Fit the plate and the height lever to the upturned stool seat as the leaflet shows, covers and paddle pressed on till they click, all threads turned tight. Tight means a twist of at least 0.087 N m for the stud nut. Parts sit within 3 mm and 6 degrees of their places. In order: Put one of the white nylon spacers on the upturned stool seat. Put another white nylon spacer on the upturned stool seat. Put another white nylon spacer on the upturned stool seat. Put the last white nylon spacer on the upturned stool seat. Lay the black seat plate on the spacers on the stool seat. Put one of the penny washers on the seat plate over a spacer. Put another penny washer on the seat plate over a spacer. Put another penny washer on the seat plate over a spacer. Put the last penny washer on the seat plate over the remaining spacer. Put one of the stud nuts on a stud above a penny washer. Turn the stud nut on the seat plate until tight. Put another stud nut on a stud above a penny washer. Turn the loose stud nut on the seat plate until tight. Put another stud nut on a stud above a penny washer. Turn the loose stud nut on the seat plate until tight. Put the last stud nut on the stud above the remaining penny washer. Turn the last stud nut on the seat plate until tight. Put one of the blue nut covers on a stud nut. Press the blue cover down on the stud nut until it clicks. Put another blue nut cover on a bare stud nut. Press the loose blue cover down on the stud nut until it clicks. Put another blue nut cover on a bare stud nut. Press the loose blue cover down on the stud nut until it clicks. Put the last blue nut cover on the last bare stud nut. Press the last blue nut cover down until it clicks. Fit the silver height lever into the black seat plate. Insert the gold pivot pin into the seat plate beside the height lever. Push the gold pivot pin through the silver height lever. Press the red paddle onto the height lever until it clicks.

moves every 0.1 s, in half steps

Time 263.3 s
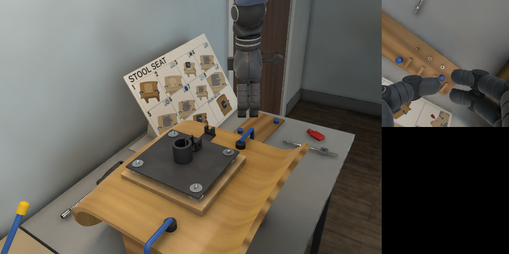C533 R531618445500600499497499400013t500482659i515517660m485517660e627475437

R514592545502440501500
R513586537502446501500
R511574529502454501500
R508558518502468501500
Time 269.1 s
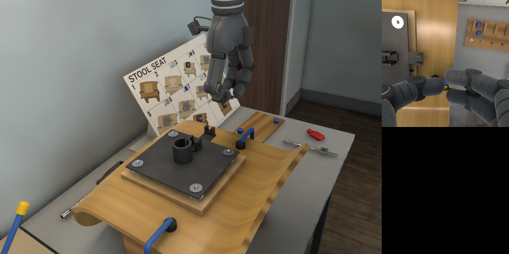C533 R515584406500600500557500582001t500487658i515508659m485512661e617460426

R473480422498440499500e451528520
R473496422498440499500e445520512
R471510421498438499500t500504498
R472518420499438502500
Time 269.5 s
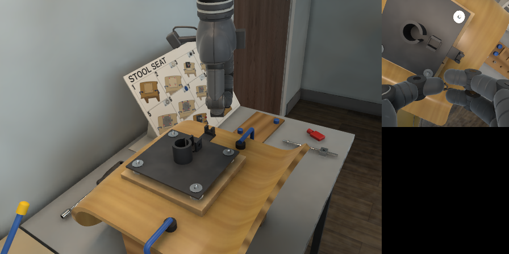C533 R509581390501600501514499599000t500487660i515507659m485511661e605462426

R474526421497438501500
R477530424497440501500
R476532426497440501500
R475532430497442501500
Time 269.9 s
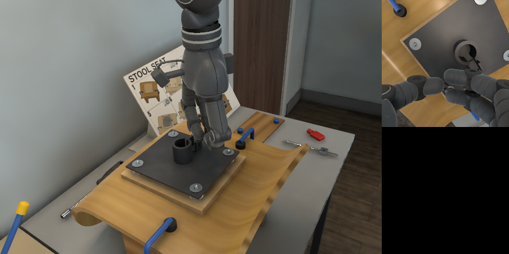C533 R503587373501600501468500595000t500487660i515507659m485512661e590461423

R476530433497444501500
R483530446499454502500
R490530465499472502500
R497522482499488502500
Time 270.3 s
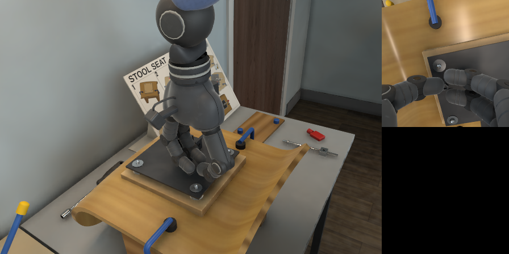C533 R497596360501600501435500576000t500487660i515507659m485512661e577461418

R501508494497496501500
hold
hold
hold
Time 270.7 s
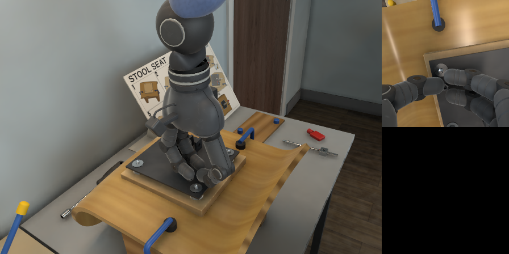C533 R497597359501600500433501574000t500487660i515507659m485512661e576462419

R496498486494500499500
R490500478486500496500
R490500478485500494500
R493500484487500495500
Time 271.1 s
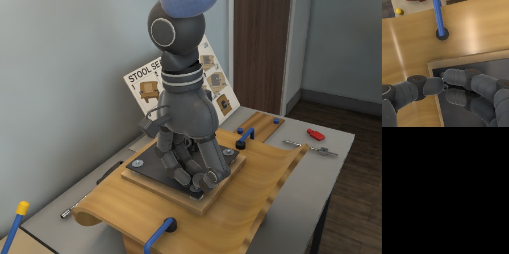C533 R495597356503600493433508574000t500487660i515507659m485512661e575466421

R499498490
R503500495
hold
hold
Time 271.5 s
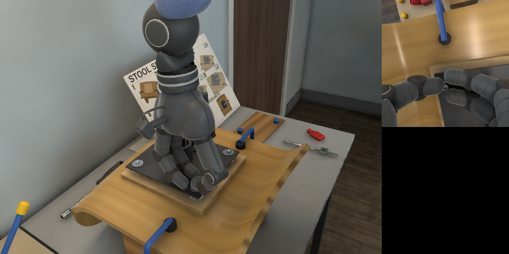C533 R495598355504599489433511574000t500487660i515507659m485512661e575468423

hold
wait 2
R504496500
hold
hold
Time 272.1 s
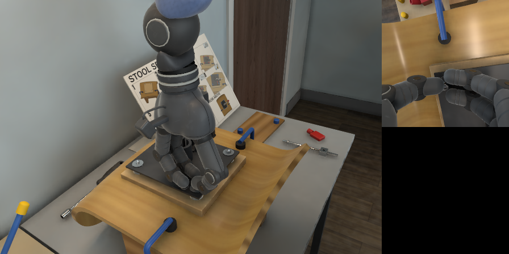C533 R495598355504599489433511574000t500487660i515507659m485512661e575468423

hold
R502498497t500505497i500499500
hold
R504500498
hold
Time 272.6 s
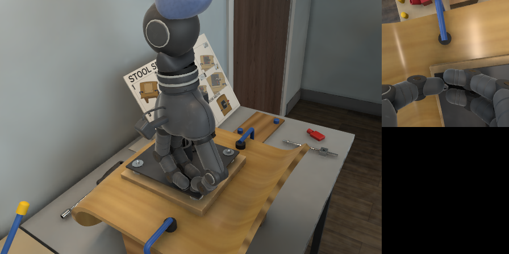C533 R495598355504599489433511574000t500487660i515506659m485512661e575468423

hold
R503498499
R503500499
hold
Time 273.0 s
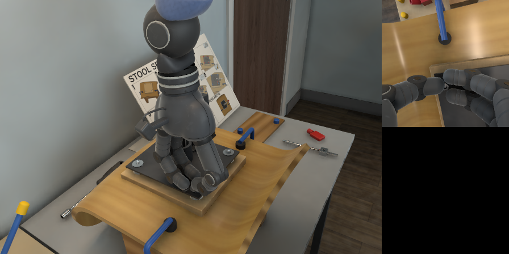C533 R495598355504599489433511574000t500487660i515506659m485512661e574468423

hold
R503500499
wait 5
R503500499502524501500
R502500501503550502500
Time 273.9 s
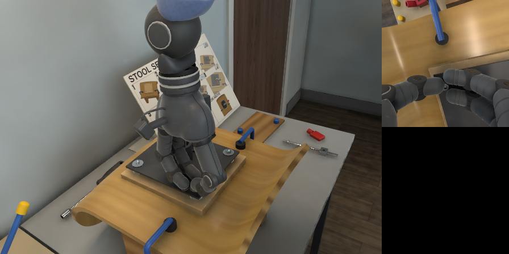C533 R495599355503599490442510581000t500487660i515506659m485512661e575468423

R502500501503572502500
R501500503506588501500
R502500504507594500500
R502500504507594500500
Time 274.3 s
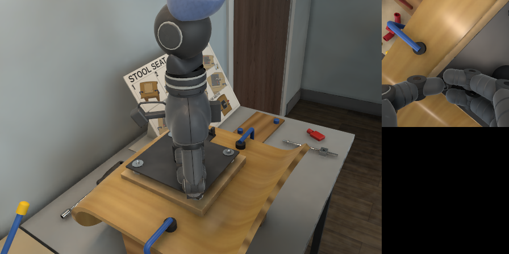C533 R495599356498600494502506600000t500487659i515506659m485512661e576471426

R502500504505594499500
R502500504506594497500
R504500505505596496500e483498493
R505500503505596496500
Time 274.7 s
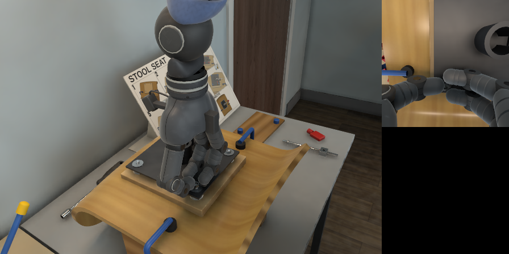C533 R495599357498600499566502575000t500487659i515506659m485512661e574471425

R507500504505598496500
R507498504502600497500
R508498502501600498500
R508498502501598498500
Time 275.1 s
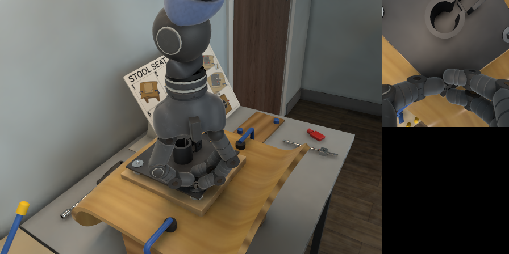C533 R496599357500600500598500521000t500487659i515506659m485512661e572472426

R509498501502598501500
R510498499502596501500
R509498496500596500500
R509498496500594500500
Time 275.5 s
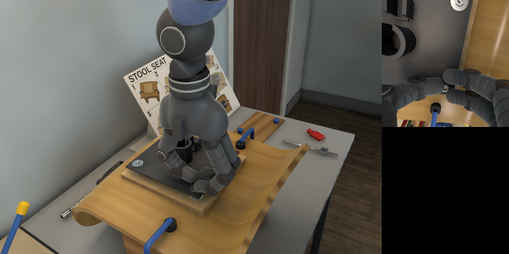C533 R497599357500600500583499444000t500487659i515506659m485512661e572476428

R507498495502594501500
R507498495503596499500
R507498492500594500500
R504498493500594500500
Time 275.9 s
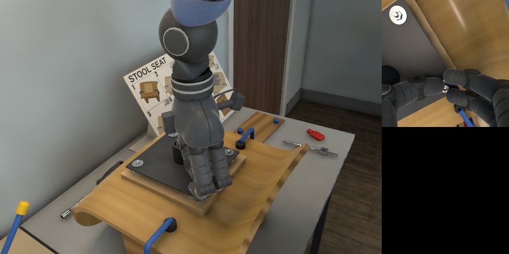C533 R498599356500600500528500404000t500487659i515506659m485512661e571479430

R504498493500594500500
R504498493500594500500
R502498492500596500500
R502498492500594500500
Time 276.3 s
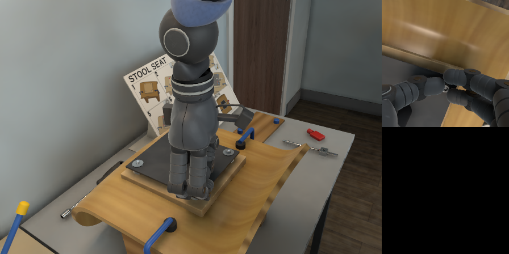C533 R498599355500600499458499409000t500488659i515506659m485513661e570481431

R500498493502594501500
R500498493502594501500
R499498495500594500500
R498498496500594500500
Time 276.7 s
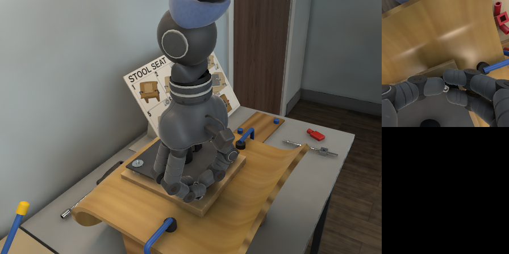C533 R497599354500600499410500457000t500488659i515506659m485513661e569483431

R498498496500594500500
R497498498502596501500
R497498498502588501500
R498498499500554500500
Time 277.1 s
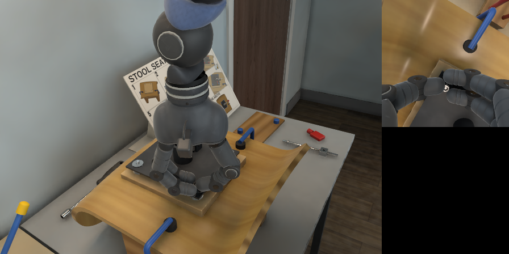C533 R496599354500600500401500516000t500488659i515506659m485513661e567484431

hold
R503498499499502502500
hold
hold
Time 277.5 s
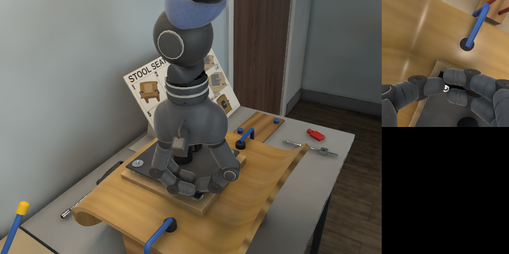C533 R496599354500600499403500524000t500488659i515506659m485513661e567485432

R503498499500494500500t500503498m500496498e504494498
R504498498500484500500t500501500m500499500e507476488
R505498499500466500500t500499500i500501500m500501500e512468484
R507498500500446500500t500497500i500503500m500503500
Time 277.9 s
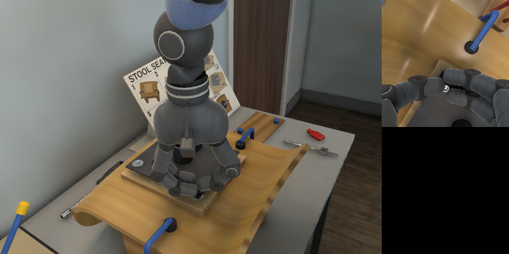C533 R496599354500600500401500511000t500488659i515506659m485512661e569479429

R509498501500426500500t500495500i500504500m500504500
R507498500499412502500t500495500i500506500m500505500
R506496501500404500500i500507501m500503500
R508496502500404500500m500500499
